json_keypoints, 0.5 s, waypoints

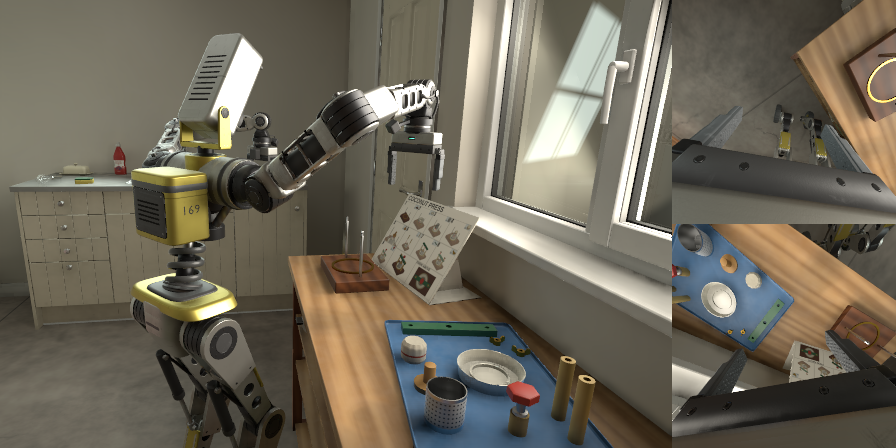R 305 -461 395, 0 0 -100, 0 100 0, 110. L 432 213 314, 0 0 -100, 0 -100 0, 110. Base. Camera -640 -946 546, 77 59 -24, 61 -79 3
{"right": {"points": [304.5, -460.8, 515.5, 304.6, -525.6, 395.4, 304.6, -395.6, 395.6]}, "left": {"points": [432.5, 212.5, 434.4, 432.4, 147.5, 314.4, 432.2, 277.5, 314.4]}, "base": [0.0, 0.0, 0.000]}

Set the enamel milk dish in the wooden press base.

{"right": {"points": [304.3, -460.6, 515.7, 304.3, -525.6, 395.7, 304.3, -395.6, 395.7]}, "left": {"points": [431.9, 212.6, 434.6, 432.0, 147.5, 314.7, 431.8, 277.5, 314.6]}, "base": [0.0, 0.0, -0.239]}
